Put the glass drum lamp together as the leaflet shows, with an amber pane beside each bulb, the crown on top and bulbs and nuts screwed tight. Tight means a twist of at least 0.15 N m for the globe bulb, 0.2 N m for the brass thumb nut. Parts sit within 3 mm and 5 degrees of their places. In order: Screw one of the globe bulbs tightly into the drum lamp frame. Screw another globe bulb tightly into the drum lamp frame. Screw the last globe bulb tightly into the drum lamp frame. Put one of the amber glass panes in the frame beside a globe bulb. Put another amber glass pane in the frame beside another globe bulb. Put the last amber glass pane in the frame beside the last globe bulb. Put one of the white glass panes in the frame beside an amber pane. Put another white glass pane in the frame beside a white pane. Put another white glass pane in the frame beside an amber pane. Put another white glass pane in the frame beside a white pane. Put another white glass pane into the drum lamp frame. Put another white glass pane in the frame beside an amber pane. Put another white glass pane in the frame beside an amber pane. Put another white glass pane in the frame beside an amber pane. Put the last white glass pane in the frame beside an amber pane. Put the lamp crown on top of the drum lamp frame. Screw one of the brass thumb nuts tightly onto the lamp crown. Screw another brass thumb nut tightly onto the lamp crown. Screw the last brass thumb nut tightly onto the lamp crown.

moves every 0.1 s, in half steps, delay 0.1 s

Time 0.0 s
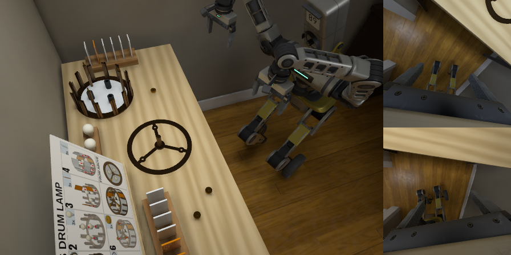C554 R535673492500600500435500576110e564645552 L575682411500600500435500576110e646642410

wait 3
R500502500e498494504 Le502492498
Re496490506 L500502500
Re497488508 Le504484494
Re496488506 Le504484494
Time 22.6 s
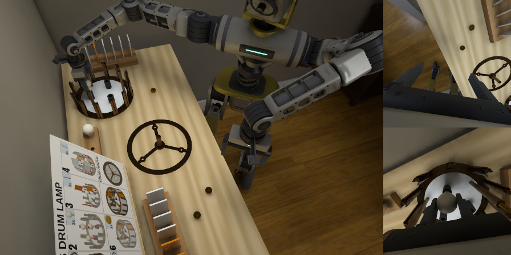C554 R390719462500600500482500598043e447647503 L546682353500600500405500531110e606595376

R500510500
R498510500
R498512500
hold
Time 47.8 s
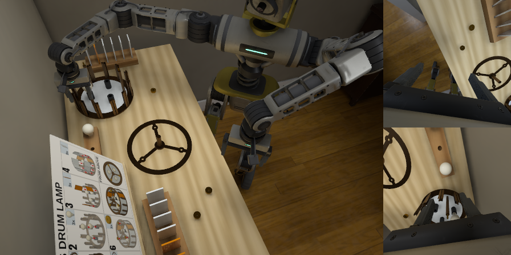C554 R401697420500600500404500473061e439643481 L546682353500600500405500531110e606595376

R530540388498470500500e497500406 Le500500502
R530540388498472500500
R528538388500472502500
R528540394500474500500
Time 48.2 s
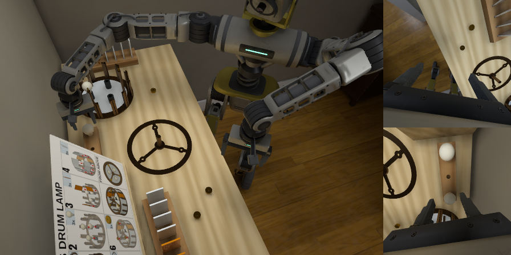C554 R407706395500600500412500452061e437643460 L546682353500600500405500531110e606595376

R525534408498478500500
R521526428498482500500
R513520455500488502500
R506518475500492502500
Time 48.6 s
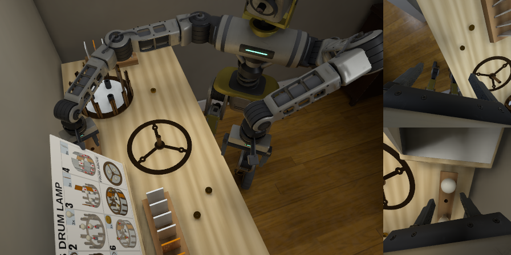C554 R413713375500600500422500438061e442647440 L546682353500600500405500531110e606595376

hold
R500502498
hold
hold
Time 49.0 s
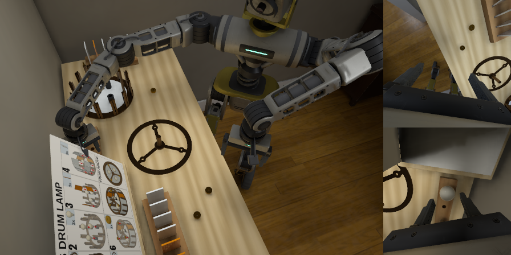C554 R413715372499600500424500435061e444648436 L546682353500600500405500531110e606595376

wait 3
R498518500
R498538498500500498500
R498550500
R500550498
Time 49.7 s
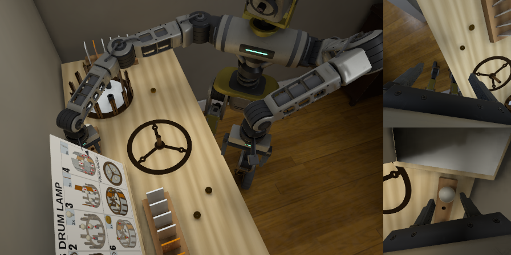C554 R413719372500600500424500435061e445650435 L546682353500600500405500531110e606595376

R500540500
R500526500
R500512500
hold
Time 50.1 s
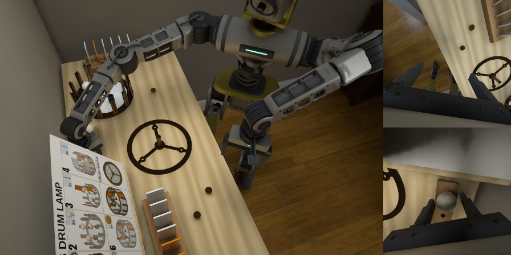C554 R413728372500600500424500435061e446654433 L546682353500600500405500531110e606595376

R500500500
R500500500500502500460
R498500500500502500460
R500500500500500500460
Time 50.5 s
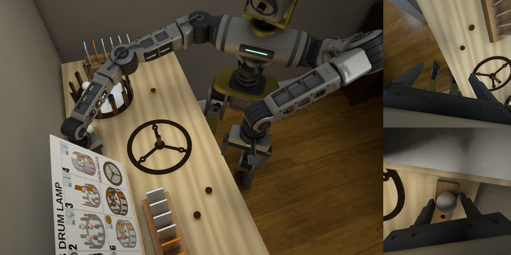C554 R413728372500600500424500435056e446654433 L546682353500600500405500531110e606595376

R500500500500500500490
R500500500500500500490
R500500500500500500490
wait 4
R500480500
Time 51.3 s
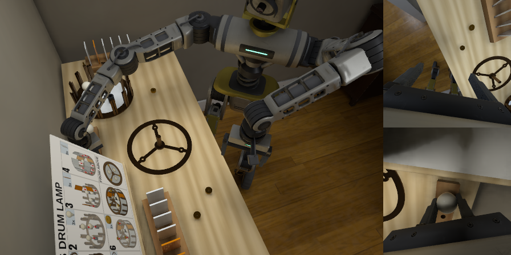C554 R413728372500600500424500435043e447654433 L546682353500600500405500531110e606595376

R500456502500498500500
R501434512500490500500
R502424524500480500500
R500430550500462500500
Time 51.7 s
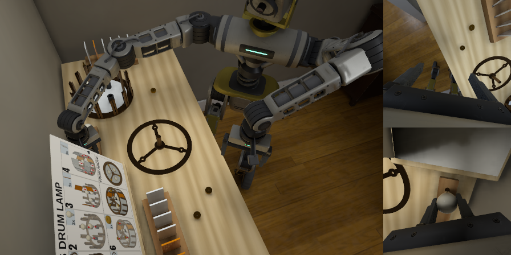C554 R413718373500600500427500432043e444650436 L546682353500600500405500531110e606595376

R499442572500442500500
R500456588500430498500
R503466594502424500500
R503474596502422500500
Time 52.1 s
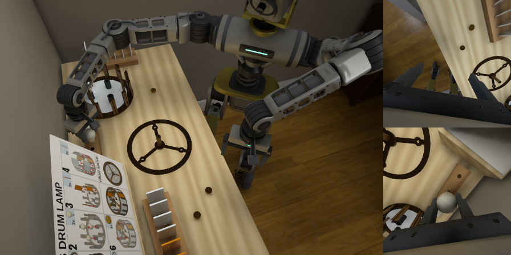C554 R413706389500600499463499407043e438644454 L546682353500600500405500531110e606595376

R501480596500422500500
R501486596500422498500
R501490596502422498500
R501494594502422500500
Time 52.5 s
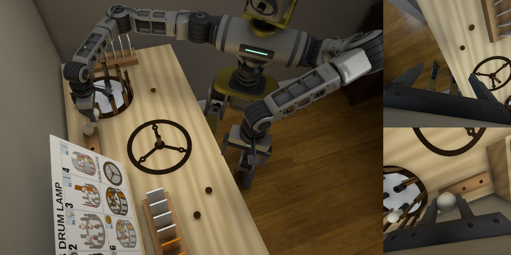C554 R414702410500600499521499402043e438643476 L546682353500600500405500531110e606595376

R501496594500422500500
R501500594500424500500e528504584
R501502594500424500500e532508580 Le502504500
R501504594502422500500e540512575
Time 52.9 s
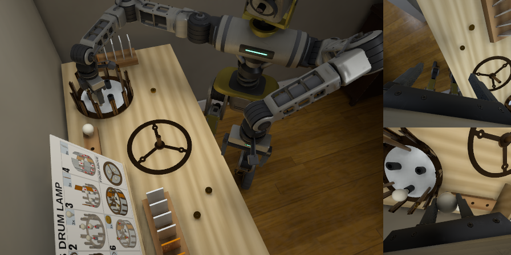C554 R414701431500600500571500429043e443643495 L546682353500600500405500531110e606596376

R503510594502422500500e539506571
R502520588500428500500e541502563
R500532580500436500500e538500553
R500548558500452500500e529502536
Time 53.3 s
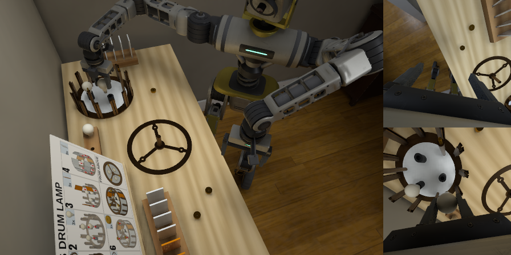C554 R414704450500600500597500477043e451645510 L546682353500600500405500531110e607596376

R501558536502470500500
R499548516500484500500
R498534506
R500516502500500500500
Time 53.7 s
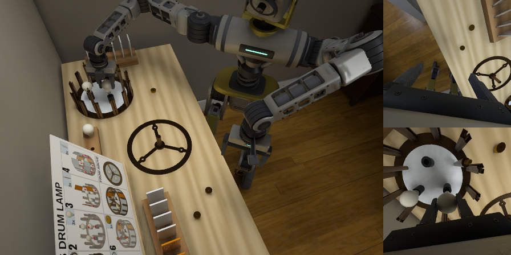C554 R414715457500600500600500497043e455645515 L546682353500600500405500531110e606595376

hold
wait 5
R500502498
R502506498
R502510498
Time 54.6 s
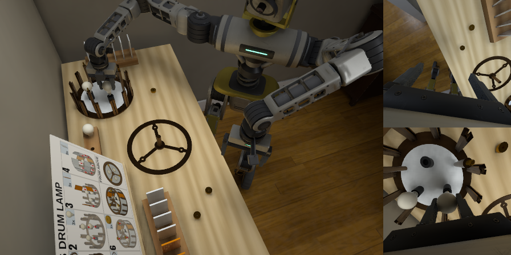C554 R414716457500600500600500497043e455645515 L546682353500600500405500531110e606595376

R500512498
R498510498
R500510500
R500510500
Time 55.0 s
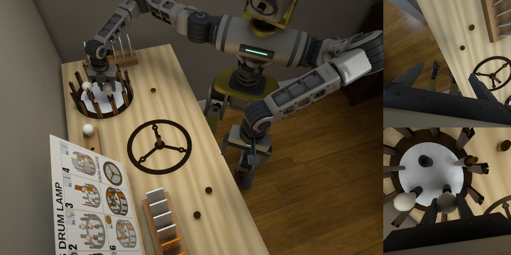C554 R414719457500600500600500497043e454645514 L546682353500600500405500531110e606595376

R500510500
R500510500
R500508500
R500510500
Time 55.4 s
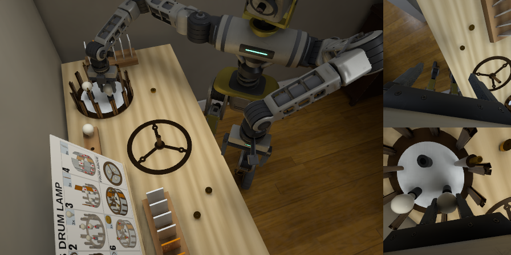C554 R414720457500600500600500497043e454645514 L546682353500600500405500531110e606595376

R498502500
R500502500
hold
hold
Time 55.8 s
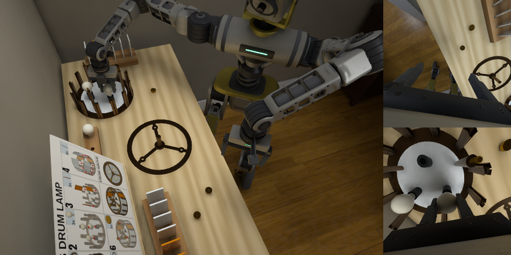C554 R414720457500600500600500497043e454645514 L546682353500600500405500531110e606595376

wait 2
R500502500500542500500
R500502500500584500500
R500502500500600500500e500506498
R500502500500602500500
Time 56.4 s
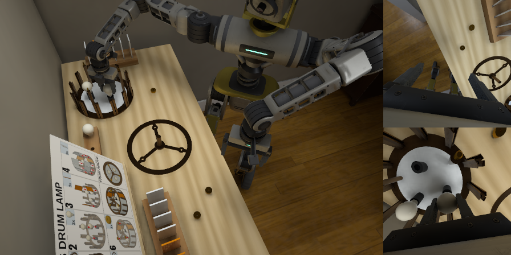C554 R414721457500600500595500468043e454644514 L546682353500600500405500531110e606595376

R500502500500604500500
R500502500500604500500e500500500
R500502500500602500500
R500502500500602500500e500508498
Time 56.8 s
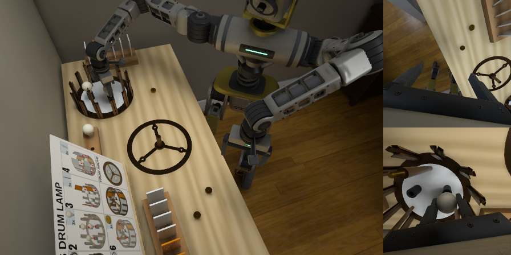C554 R414721457500600500545500411043e454645514 L546682353500600500405500531110e606596376

R502502500500602500500
R502502500500602500500
R502502498500602498500e500502500
R500502498500602498500
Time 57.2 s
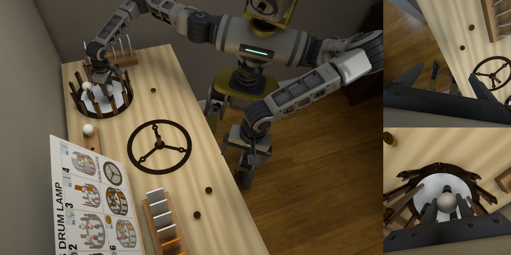C554 R414721457500600500471500404043e454645514 L546682353500600500405500531110e606595376

R500502498500602500500e502506502
R500502498500602500500
R500502498500602500500
R500502498500602500500e502508502
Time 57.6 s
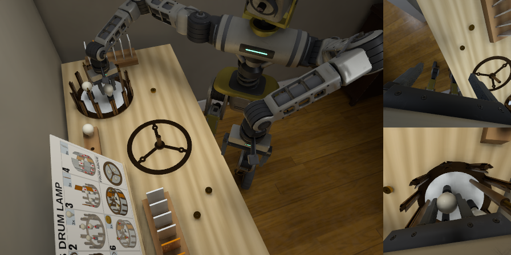C554 R414721457500600500413500451043e454646514 L546682353500600500405500531110e606595376

R500502498500602500500
R500502498500596500500
R500502498500562500500
R500502498500524500510
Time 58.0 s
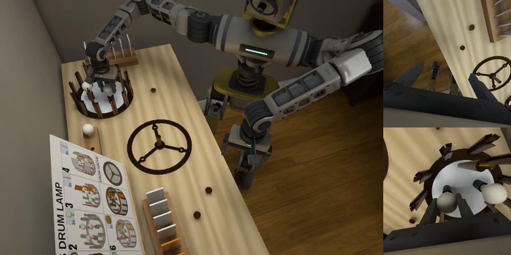C554 R414721457500600500403500523043e454646514 L546682353500600500405500531110e606595376

hold
R500502500500496500500
R500498500500486500500
R500498500500472500500
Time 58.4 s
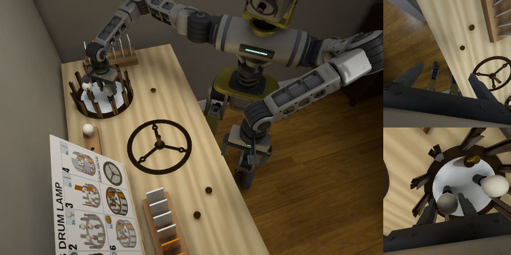C554 R414721457500600500405500532053e454646514 L546682353500600500405500531110e606595376

R500498500500440500500e502506502
R500500500498408500500
R500500500498394500500
R500500500500390500500e498494498
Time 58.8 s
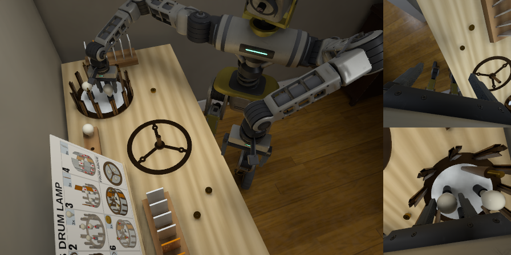C554 R414721457500600500401500490053e454646514 L546682353500600500405500531110e606595376

R500500500500390500500
R500500500500390500500e500500500
R500500500500390500500
R500500500500390500500e502502502
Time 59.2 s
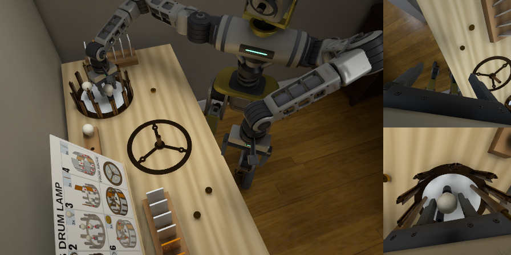C554 R414721457500600500440500420053e454645514 L546682353500600500405500531110e606596376

R500500500500392500500
R500500500500392500500
R500500500500390500500e500498500
R500500500498390500500
